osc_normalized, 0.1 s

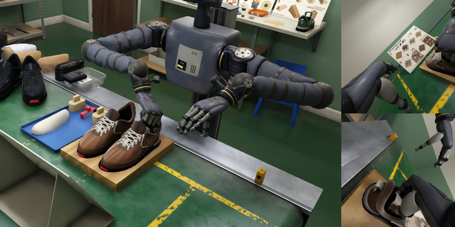R 503 102 902, 34 -1 -94, 5 100 1, 19, tips 15 21 125, 15 64 126, 7 45 62, -10 42 56, -22 42 51. L 519 302 1002, 44 -7 -90, -85 31 -43, 96, tips 15 12 123, 21 -106 124, 4 -106 125, -13 -107 122, -28 -104 102. Base. Camera 1322 759 1608, -71 -49 -51, -61 79 9

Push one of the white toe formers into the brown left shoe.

[0.000, 0.000, 0.000, 0.000, 0.000, 0.000, 0.89, -0.006, -0.044, 0.006, -0.006, 0.044, 0.012, 0.000, 0.000, 0.000, 0.000, 0.000, 0.000, 0.000, 0.000, 0.000, 0.000, 0.000, 0.000, 0.000, 0.000, 0.000, -1.00, 0.000, 0.000, 0.000, 0.000, 0.000, 0.000, 0.000, 0.000, 0.000, 0.000, 0.000, 0.000, 0.000, 0.000, 0.000, 0.000, 0.000, 0.000]
